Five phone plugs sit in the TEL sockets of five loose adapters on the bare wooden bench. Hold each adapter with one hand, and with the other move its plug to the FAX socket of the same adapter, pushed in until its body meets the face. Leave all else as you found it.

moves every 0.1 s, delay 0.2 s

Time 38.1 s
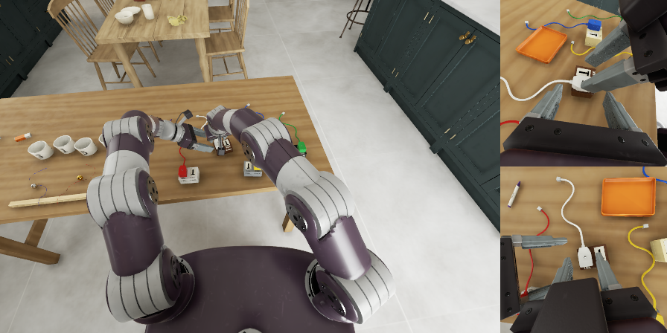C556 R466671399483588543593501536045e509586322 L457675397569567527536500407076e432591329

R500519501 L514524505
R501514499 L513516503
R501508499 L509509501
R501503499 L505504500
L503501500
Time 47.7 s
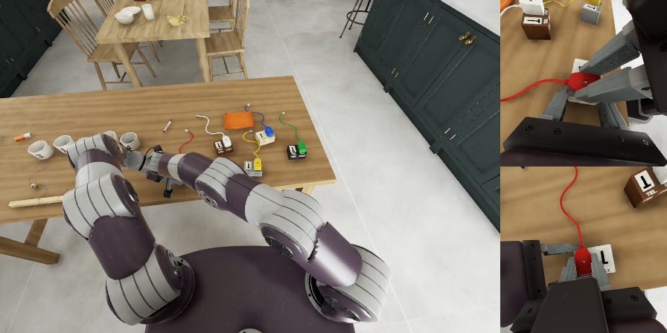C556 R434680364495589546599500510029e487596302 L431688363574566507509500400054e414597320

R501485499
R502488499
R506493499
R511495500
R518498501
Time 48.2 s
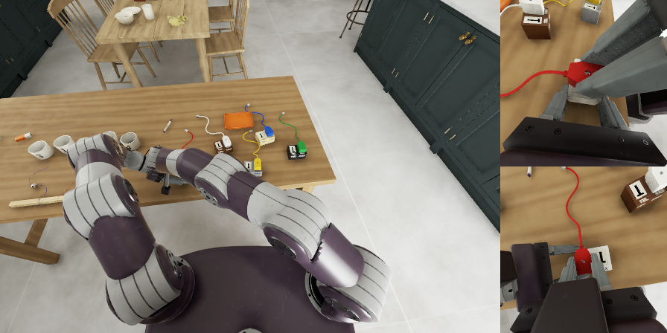C556 R434675364495588546599500510029e487592302 L431688363574567507509499400054e414597321

R522500501
R518502500
R512502500
R507502500
hold
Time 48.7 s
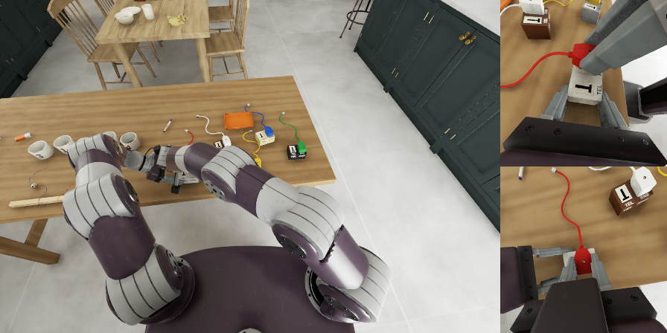C556 R442675365495588546599500510029e491587302 L431688363574567507509499400054e413597321

hold
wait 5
R500500499
R500503499
R501505499
R501508499
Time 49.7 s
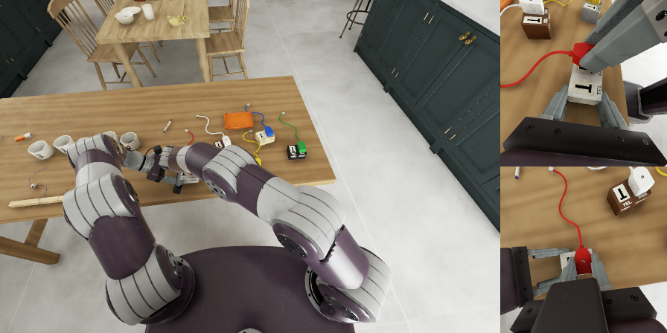C556 R443676365495589546599500510029e492587303 L431688363574567507509499400054e414597321

R502510499
R501513499
R501515499
R501511499
hold
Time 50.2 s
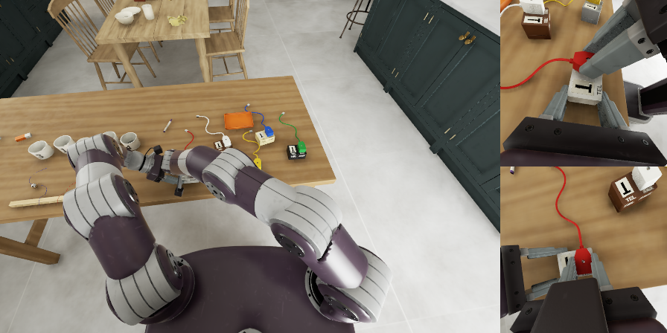C556 R442680366495588547599500510029e491590304 L431688363574567507510500400054e413598321

R501504499
R501501499
R501500499
hold
hold
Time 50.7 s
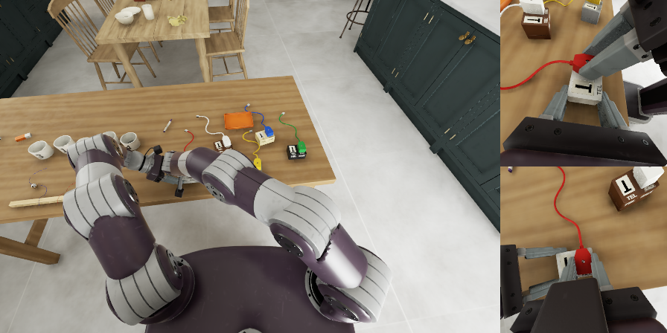C556 R443681365495588547599500510029e491591303 L431688363574567507510499400054e413598321

R501500499500500500516 L501500499501500500522
hold
hold
hold
hold
L501499499
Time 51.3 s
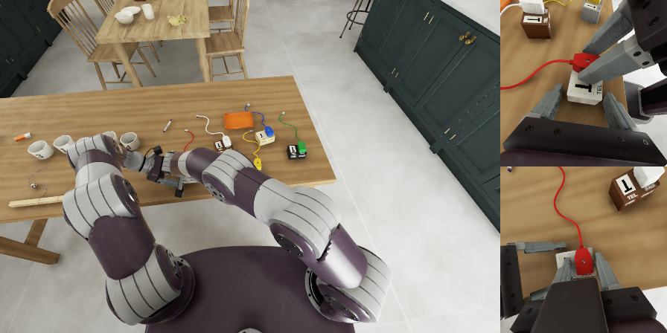C556 R443681365496588547599500510045e491591303 L431689363574567507510500400076e414598320

hold
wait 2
R501494499 L496493499
R502488499 L491486498
R503477497 L485472496
R507469495500499501500 L481461495500499501500
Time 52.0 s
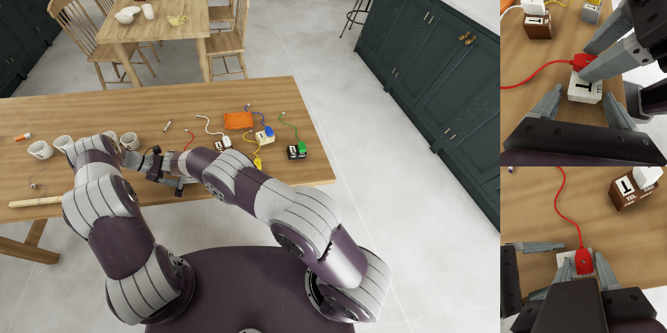C556 R443680365495588547599500510045e491590303 L430687363574567507510500400076e413597320

R514462492 L480452492
R523460490500500500540 L481452488499499500518
R527463489500500499540 L482457486
R528469491500500499535 L484466487
R522478494 L489477490
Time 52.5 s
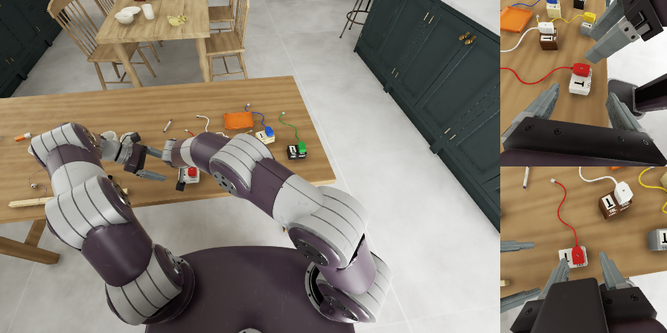C556 R449663362494588547599501511075e497575299 L420666359573568509512500401094e411583314

R515486496 L494486493
R507493498 L498493497
hold
L500499499
hold
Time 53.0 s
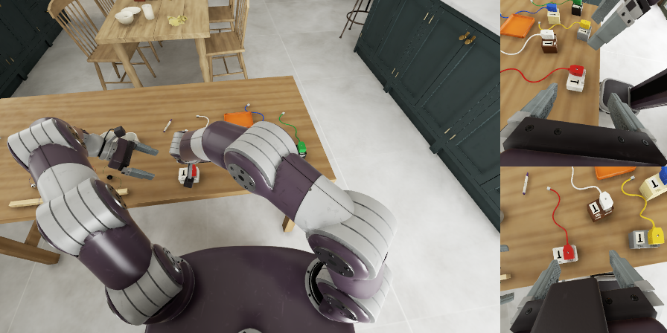C556 R457654360494588547599500512094e505565296 L415657356574567508511500401094e409576310

hold
hold
hold
hold
hold
